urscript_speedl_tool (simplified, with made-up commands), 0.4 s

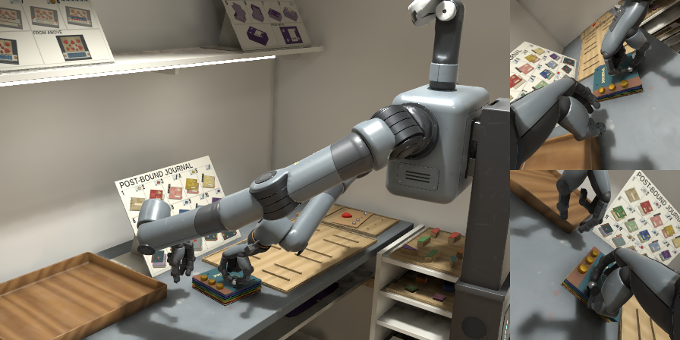R -33 758 1552, -4 100 1, -77 -4 64, 2, tips 17 32 107, 25 55 110, 6 45 65, -13 42 58. L -176 722 1519, 0 100 0, -37 0 -93, 29, tips 17 -24 124, 26 -70 125, 6 -70 124, -13 -40 67. Base. Camera 806, 1 27 96, 100 -3 0

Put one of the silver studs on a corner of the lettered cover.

right: speedl(in_tool([-0.003, 0.000, 0.011, 0.00, 0.00, 0.00]), a=5)
right: rq_move(254)
right: set_thumb([0.000, 0.000, 0.000])
right: set_index([0.000, 0.000, 0.000])
right: set_middle([0.000, 0.000, 0.000])
right: set_ring([0.000, 0.000, 0.000])
left: speedl(in_tool([0.000, 0.000, 0.000, 0.00, 0.00, 0.00]), a=5)
left: rq_move(177)
left: set_thumb([0.000, 0.000, 0.000])
left: set_index([0.000, 0.000, 0.000])
left: set_middle([0.000, 0.000, 0.000])
left: set_ring([0.000, 0.000, 0.000])
set_base([0.000, 0.000, 0.000])
